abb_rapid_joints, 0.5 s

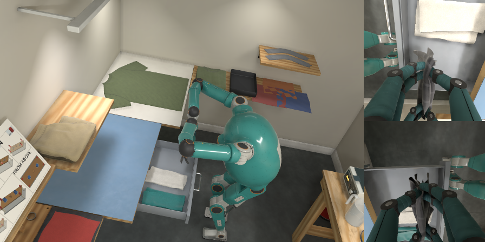R joints 109 53 -75 125 93 -87 -84, 374 -67 876, -1 -1 -100, -100 -1 1, 0, tips 0 -13 145, 12 -1 146, -12 2 146. L joints 121 52 -89 123 -83 76 95, 378 54 875, 0 0 -100, 100 -1 0, 0, tips 0 12 145, 12 -5 146, -12 -5 147. Torso joints 402. Base. Camera 397 1525 2351, 2 -77 -64, -98 -14 13
T_ROB_R: MoveAbsJ [108.8,52.7,-75.2,124.8,92.7,-86.9,-84.4], vmax, fine, tool0;
T_ROB_R: g_MoveTo 0.0;
T_ROB_R: Set_thumb [0.0,-13.2,144.6];
T_ROB_R: Set_index [11.5,-1.3,145.6];
T_ROB_R: Set_middle [-11.5,2.0,145.5];
T_ROB_L: MoveAbsJ [121.0,52.1,-88.9,123.5,-83.4,75.6,95.2], vmax, fine, tool0;
T_ROB_L: g_MoveTo 0.0;
T_ROB_L: Set_thumb [0.0,12.3,145.2];
T_ROB_L: Set_index [11.5,-4.7,145.6];
T_ROB_L: Set_middle [-11.5,-4.6,147.0];
Set_torso [402.4];
Set_base [0.0,0.0,0.0];

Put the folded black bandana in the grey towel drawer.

T_ROB_R: MoveAbsJ [107.0,52.2,-78.3,129.0,88.5,-84.0,-80.0], vmax, fine, tool0;
T_ROB_R: g_MoveTo 0.2;
T_ROB_R: Set_thumb [0.0,-0.7,139.0];
T_ROB_R: Set_index [11.5,-11.3,140.3];
T_ROB_R: Set_middle [-11.5,-7.3,140.9];
T_ROB_L: MoveAbsJ [118.8,50.6,-90.8,127.4,-88.2,73.7,100.7], vmax, fine, tool0;
T_ROB_L: Set_thumb [0.0,-3.0,138.0];
T_ROB_L: Set_index [11.5,5.5,140.8];
T_ROB_L: Set_middle [-11.5,9.1,140.5];
Set_torso [401.6];
